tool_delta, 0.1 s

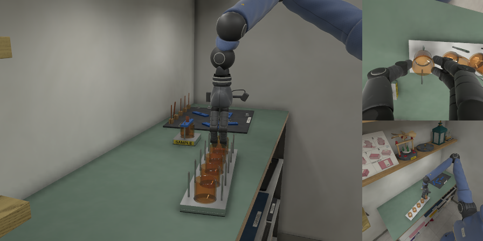R 131 346 1099, 1 100 0, -23 1 -97, 45, tips 0 -35 176, 15 33 178, -15 33 178. Base. Camera 415, 0 25 97, 100 0 0

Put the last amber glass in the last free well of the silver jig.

R500500500500500500504t500498500i500503500m500503500 B500500500
